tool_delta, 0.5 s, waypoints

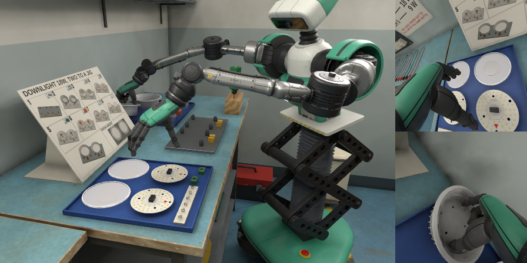R -337 402 1342, -7 100 2, -98 -7 -16, 53, tips 13 7 126, 21 107 124, 6 44 74, -10 40 66, -21 39 59. L -114 328 737, 0 100 0, 97 -1 26, 96, tips 15 12 123, 21 -106 124, 4 -106 125, -13 -107 122, -28 -104 102. Base. Camera 1229, 0 36 93, 100 0 0

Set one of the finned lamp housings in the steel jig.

R499490507500500500518t499489498i502512494m500500501r500501499l500500500 L500500500 B500500500
